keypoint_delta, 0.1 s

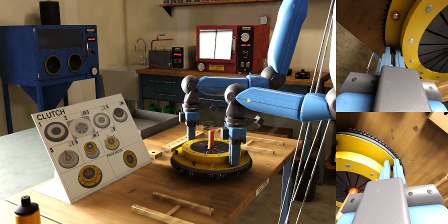R 86 440 1375, 0 100 0, -9 0 100, 11. L 218 439 1147, 0 100 0, -9 0 100, 11. Base. Camera 1343, 0 23 97, 100 1 0

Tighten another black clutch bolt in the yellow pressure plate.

R501500504490501512512501487 L500500496511501488490500512
